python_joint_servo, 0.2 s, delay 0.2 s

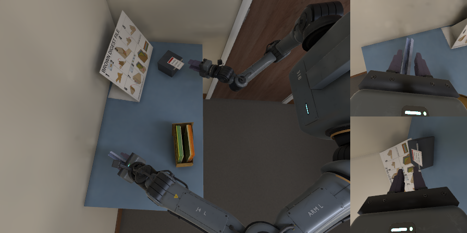R joints -12 27 -37 114 71 -30 -84, 450 -334 964, 82 -49 -31, -26 16 -95, 26. L joints 86 41 -109 73 -21 -1 -84, 740 230 1041, 65 -36 -67, -47 -88 0, 35. Torso joints 519. Base. Camera 529 342 1828, 0 -38 -93, -100 -5 2
right.servo_j([-0.211, 0.465, -0.644, 1.993, 1.237, -0.516, -1.459])
right.gripper.move(0.026)
left.servo_j([1.504, 0.720, -1.897, 1.282, -0.366, -0.024, -1.469])
left.gripper.move(0.035)
torso.move(0.519)
base.move(0.000, 0.000, 0.000)

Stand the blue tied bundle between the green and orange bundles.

left.gripper.move(0.000)
